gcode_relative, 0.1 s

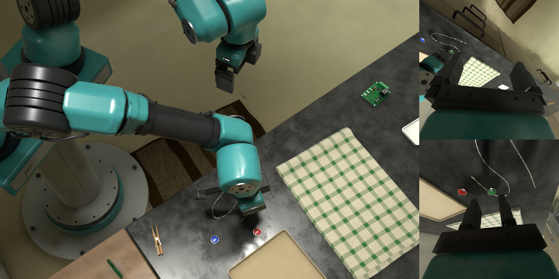R 740 -4 59, 13 14 -98, -71 71 1, 36. L 598 185 244, 0 0 -100, 0 100 0, 94. Camera 869 -393 1080, -25 41 -88, 88 48 -2

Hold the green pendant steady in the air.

T1 G91 G1 X1.6 Y5.2 Z-8.0
T2 G91 G1 X0.0 Y0.1 Z0.0
